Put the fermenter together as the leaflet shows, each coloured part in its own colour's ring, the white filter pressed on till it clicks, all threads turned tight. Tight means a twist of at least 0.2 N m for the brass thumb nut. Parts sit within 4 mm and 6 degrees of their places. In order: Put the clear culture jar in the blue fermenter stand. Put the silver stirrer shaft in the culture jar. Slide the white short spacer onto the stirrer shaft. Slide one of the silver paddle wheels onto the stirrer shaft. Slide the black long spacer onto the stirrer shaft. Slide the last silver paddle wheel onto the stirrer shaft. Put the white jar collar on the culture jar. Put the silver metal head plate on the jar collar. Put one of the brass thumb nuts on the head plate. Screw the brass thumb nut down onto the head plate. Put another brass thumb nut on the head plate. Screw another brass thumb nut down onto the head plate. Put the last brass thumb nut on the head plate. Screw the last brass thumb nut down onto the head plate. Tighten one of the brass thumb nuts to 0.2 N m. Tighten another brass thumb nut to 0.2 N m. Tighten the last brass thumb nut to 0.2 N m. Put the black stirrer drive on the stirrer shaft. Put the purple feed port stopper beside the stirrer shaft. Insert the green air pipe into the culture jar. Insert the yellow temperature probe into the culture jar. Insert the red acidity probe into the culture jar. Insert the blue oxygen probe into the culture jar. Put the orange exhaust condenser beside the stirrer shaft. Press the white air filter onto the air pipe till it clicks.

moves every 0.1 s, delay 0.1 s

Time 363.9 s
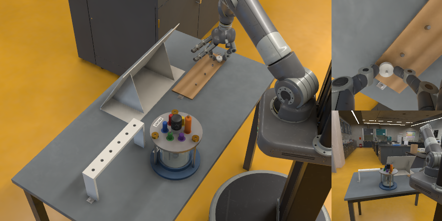C546 R563842674494600499400494493026t500473676i530620661m500523678r470624657e561708599

Rt500527488i500494505m500461479r500492506
R500499499t500528488i500494505m500460479r500492506
R499492496i500496503r500492506
R496485490500501500500i500496503r500492505
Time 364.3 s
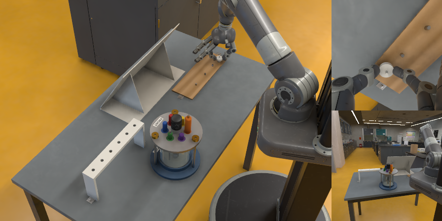C546 R563841674494600499400494493024t500474675i530612667m500522678r470614665e561708599

R491481478500502500500r500492505
R486481465500502500500i500497502r500492505
R482478454500503500500r500492505
R480475447500503499500t500527489r500492505e496470452
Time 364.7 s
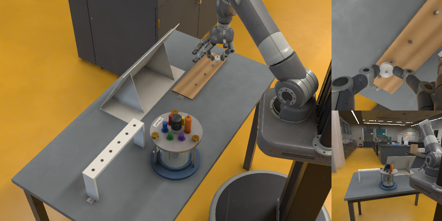C546 R558833662494600500400494496024t500474675i530608670m500522678r470605671e560700590

R479474445500503499500e498471449
R478474444499504499500e505472449
R479473444499504500500e511474450
R479473444499503500500
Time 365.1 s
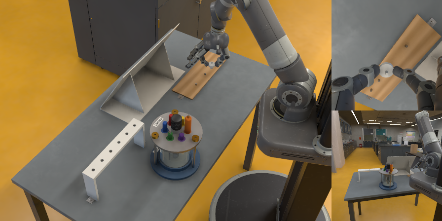C546 R549821637494600501400494502024t500475675i530608670m500522678r470598675e561686568

R478474445499503499500e526475459
R479475447499503499500e538476470
R480475448499503499500e544478477
R479475448499503499500e543483480
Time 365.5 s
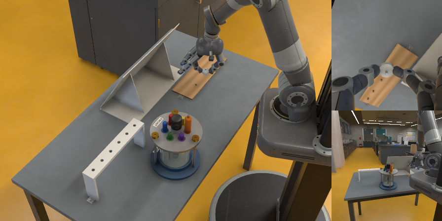C546 R540810613494600501400494506024t500475675i530608670m500522678r470598676e574674550

R478474446499504500500e541487483
R478473445499504500500
R479473445499503499500
R478473445499503499500
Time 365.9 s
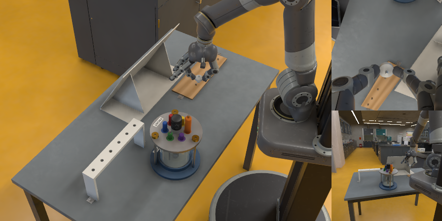C546 R530798589494600501401494512024t500475675i530608670m500522678r470598676e594668542

R477474444499503500500
R478474444499504500500
R478473445499504500500
R478474445499503500500
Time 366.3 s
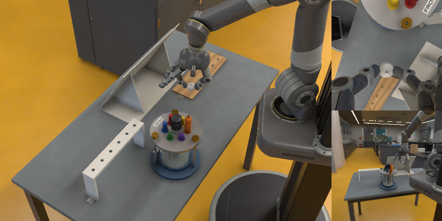C546 R521787564494600502402494518024t500475675i530608670m500522678r470598676e606666541

R478474444499503500500
R478474444499503500500
R478478443499503500500
R477483443499504500500
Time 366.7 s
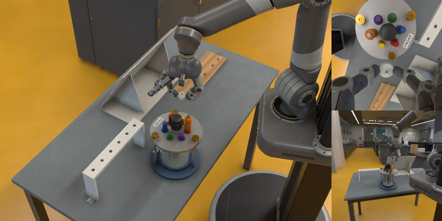C546 R511775539494600502403494522024t500475675i530608670m500522678r470598676e606666539

R479498447499503500500
R482515453499502500500
R488526470499502500500
R495530487
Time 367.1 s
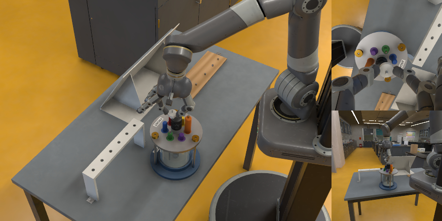C546 R503776517495600502404495527024t500475675i530608670m500522678r470598676e597667533

R499521499
hold
hold
hold
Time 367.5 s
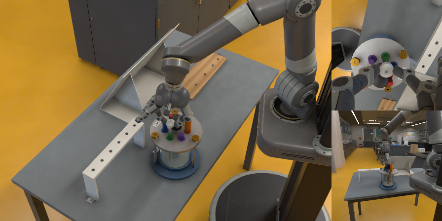C546 R502783516495600502404495528024t500475675i530608670m500522678r470598676e592668530

R500508501
R500515501
R500515501
R500512501
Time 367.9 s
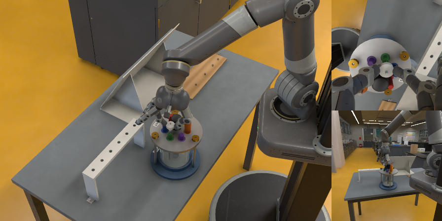C546 R502788516495600501404495528024t500475675i530608670m500522678r470598676e590669529

R500509500
R500507500
R500504500
R501502500
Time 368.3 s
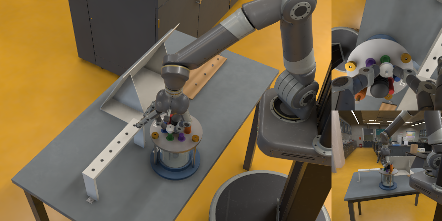C546 R502791516495600501404494528024t500475675i530608670m500522678r470598676e588669528

hold
hold
R500502500
R500504500
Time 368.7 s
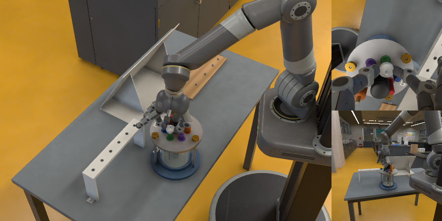C546 R502791516494600501404494528023t500475675i530608670m500522678r470598676e588669528

R500506500
R500507500
R500508501
R500509501
hold
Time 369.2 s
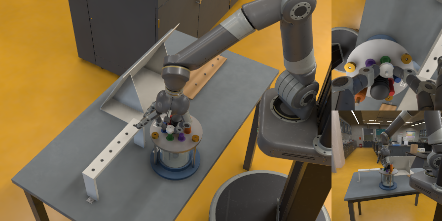C546 R502792516494600501404494528023t500475675i530608670m500522677r470598676e588669528

hold
R500501501
R500495501
R500491500
R501488500
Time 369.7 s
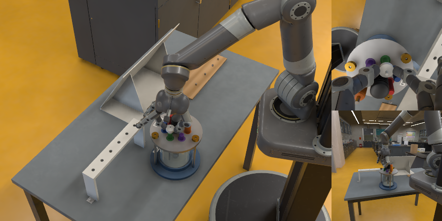C546 R502791516495600501404495528023t500475675i530608670m500522678r470598676e588669528

hold
hold
hold
R500504500
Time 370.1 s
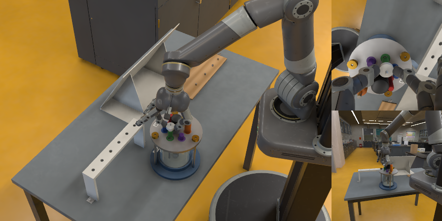C546 R502788516494600501404494528023t500475675i530608670m500522678r470598676e590669529

R500508500
R500509500
R500507500
hold
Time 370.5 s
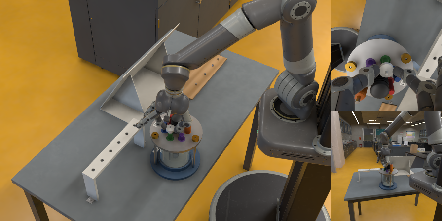C546 R502792516495600501404494528023t500475675i530608670m500522678r470598676e588669528

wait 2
Rt500514495m500478492
Rt500499500m500499500
Rt500498500m500501500
Rt500497500m500502500
Rt500497500m500503500
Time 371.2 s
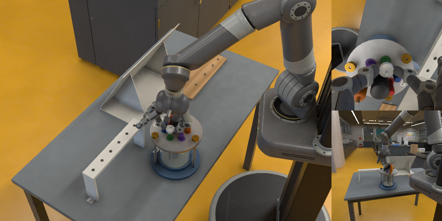C546 R502792516494600501404494528027t500473676i530608670m500524678r470598676e588669528

Rt500495500i500505497m500506500r500508496
Ri500509493r500515491
Rt500498500i500511491r500514491
Ri500510492r500511492
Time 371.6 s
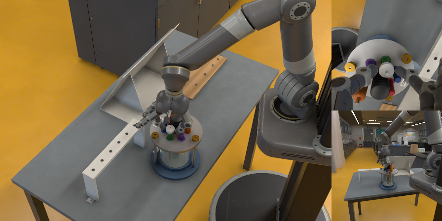C546 R502792516495600501404494528037t500468676i530611668m500529678r470605672e588669528

Ri500508494r500511491
Ri500506495r500511491
Ri500505496
Ri500506495
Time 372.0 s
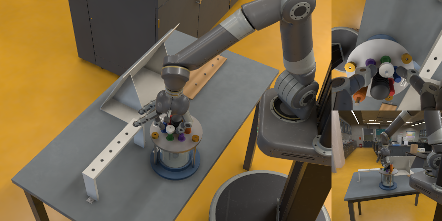C546 R502792516495600501404494528039t500468676i530619662m500530678r470620661e588669528

hold
Rr500501499
R500494500t500491500m500509500
R500483500t500483500m500517500
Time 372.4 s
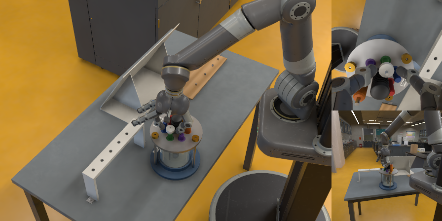C546 R502792516495600501404494528039t500468676i530623658m500530678r470624657e588669528

R504472501t500481500m500518500
R510464502500500499500
R518460504500500498500m500506500
R526458505500500498500
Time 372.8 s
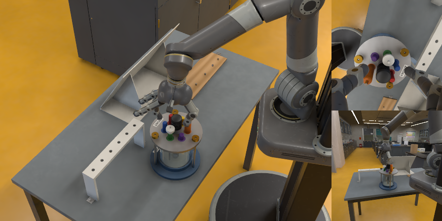C546 R505778517495600501404495528076t500450676i530623658m500549678r470624657e595668531

R530459506499500497500
R528462505
R522468504500500497500
R518475503e515501512
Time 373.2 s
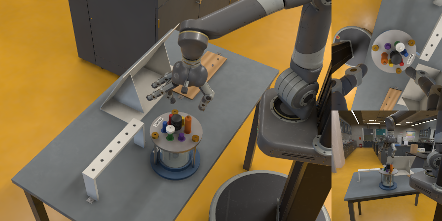C546 R517761519497600500404497528079t500448676i530623658m500550678r470624657e611666540

R513484502500500497500
hold
R500499501
hold
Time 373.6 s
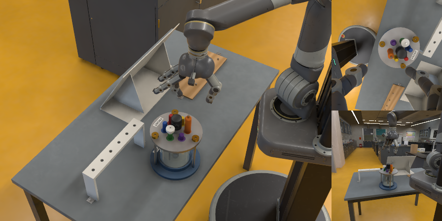C546 R522755520499600500404499528079t500448676i530623658m500550678r470624657e616666544

hold
hold
hold
hold
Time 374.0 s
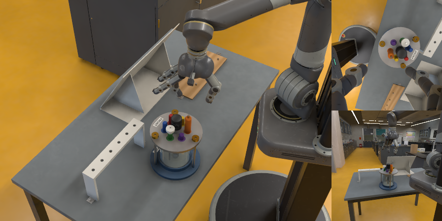C546 R521755520500600500404500528079t500448676i530623658m500550678r470624657e615666543

hold
hold
hold
hold
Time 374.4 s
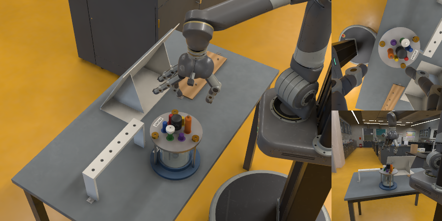C546 R521755520500600500404500528079t500448676i530623658m500550678r470624657e615666543

hold
hold
hold
hold
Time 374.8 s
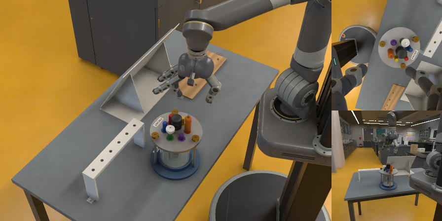C546 R521755520500600500404500528079t500448676i530623658m500550678r470624657e615666543

done
